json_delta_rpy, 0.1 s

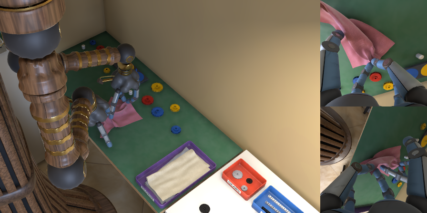R 297 143 871, 25 33 -91, 97 -6 24, 0, tips 0 -9 177, 115 0 177, -1 10 178, -123 0 175. L 448 236 836, -3 3 -100, -61 79 4, 0, tips 0 4 177, 115 0 177, 0 -15 177, -116 0 177. Base. Camera 21 -1018 2297, 29 59 -75, 91 -41 3

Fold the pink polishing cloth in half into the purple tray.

{"right": {"position": {"x": -0.1, "y": -0.9, "z": 0.6}, "rotation": {"roll": 0.0, "pitch": 0.6, "yaw": -1.0}}, "left": {"position": {"x": 1.0, "y": 0.2, "z": 1.4}, "rotation": {"roll": 0.0, "pitch": -0.4, "yaw": 0.5}}}
